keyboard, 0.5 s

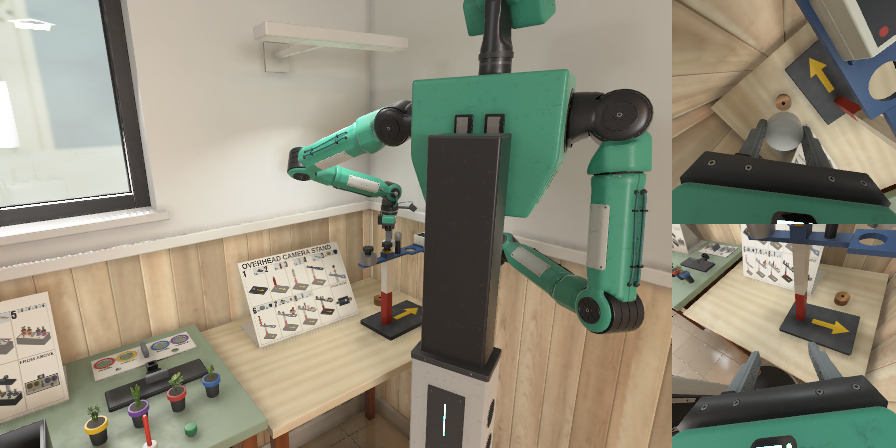R 357 536 1207, -73 64 25, 32 0 95, 69. L 198 500 1528, -1 100 1, -20 1 -98, 50. Base. Camera 766, -1 26 96, 100 3 0

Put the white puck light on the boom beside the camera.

L> d37 r48 s76 i1 q5 x10
